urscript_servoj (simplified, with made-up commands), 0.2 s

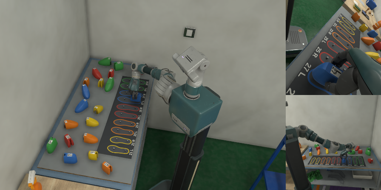R joints -52 33 69 53 92 -97 -130, -74 -595 82, 0 0 -100, 72 70 0, 35, tips 15 22 124, 23 71 125, 5 72 125, -10 43 56, -22 42 51. Torso joints 902. Base. Camera 876 605 1519, -47 -56 -68, -80 60 7
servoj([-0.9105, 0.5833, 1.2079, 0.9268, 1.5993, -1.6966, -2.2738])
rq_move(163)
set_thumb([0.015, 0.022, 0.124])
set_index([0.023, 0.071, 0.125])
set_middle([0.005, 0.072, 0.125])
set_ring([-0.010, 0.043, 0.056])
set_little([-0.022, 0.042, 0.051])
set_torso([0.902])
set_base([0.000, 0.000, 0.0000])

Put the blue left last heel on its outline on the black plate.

servoj([-0.9070, 0.5913, 1.2044, 0.9084, 1.5998, -1.7020, -2.2857])
rq_move(202)
set_thumb([0.017, 0.057, 0.111])
set_index([0.022, 0.053, 0.120])
set_middle([0.005, 0.054, 0.119])
set_ring([-0.011, 0.042, 0.056])
set_little([-0.021, 0.041, 0.051])
